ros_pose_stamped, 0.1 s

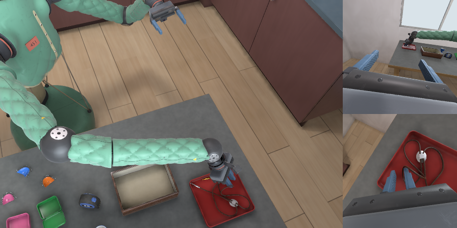R 1144 -327 35, 57 -7 -82, -12 -99 0, 22. L 720 208 236, 73 -68 -7, -69 -72 -12, 110. Camera 977 -817 1164, -11 53 -84, 95 30 7
right_pose: {position: {x: 1.1438, y: -0.3267, z: 0.0352}, orientation: {x: 0.953, y: -0.060, z: 0.298, w: 0.017}}
right_gripper: {position: 0.0222}
left_pose: {position: {x: 0.7204, y: 0.2080, z: 0.2359}, orientation: {x: 0.663, y: -0.310, z: 0.648, w: 0.211}}
left_gripper: {position: 0.1100}

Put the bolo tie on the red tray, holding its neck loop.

right_pose: {position: {x: 1.1387, y: -0.3259, z: 0.0656}, orientation: {x: 0.953, y: -0.060, z: 0.298, w: 0.017}}
left_pose: {position: {x: 0.7202, y: 0.2081, z: 0.2360}, orientation: {x: 0.663, y: -0.311, z: 0.648, w: 0.211}}
